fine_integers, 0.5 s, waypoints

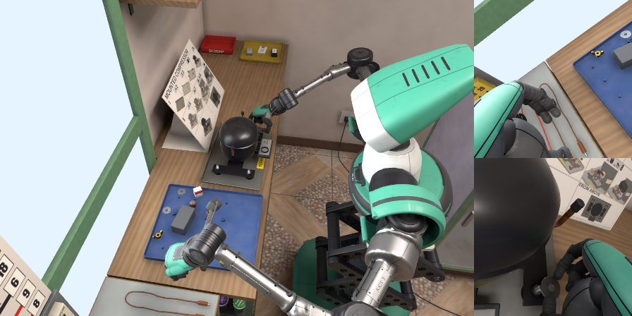R 452 -350 855, 1 2 -100, 86 -51 -1, 13, tips 17 27 107, 18 65 108, 6 45 64, -10 42 57, -22 41 52. L 562 343 1002, -21 -12 -97, -98 9 20, 40, tips 15 -19 124, 24 -74 125, 7 -74 125, -10 -40 66, -21 -39 60. Base. Camera 393 747 1848, 9 -68 -73, -99 -14 0
45249,-35049,85530,-27100,-15528,-257,1288,1731,2708,10699,1759,6530,10794,627,4461,6434,-966,4213,5738,-2172,4081,5238,56196,34269,100215,19703,-21368,-808,3969,1485,-1941,12439,2388,-7426,12536,652,-7394,12520,-977,-4041,6581,-2099,-3880,5987,0,0,0

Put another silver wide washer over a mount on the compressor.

45453,-34234,84774,-26914,-15421,-529,0,1738,3080,10549,1838,6058,10578,629,4469,6435,-972,4227,5714,-2127,4083,5300,56195,34269,100215,19701,-21368,-807,3943,1451,-1929,12469,2392,-7432,12534,656,-7404,12525,-981,-4129,6587,-2072,-3873,5992,6,14,-1
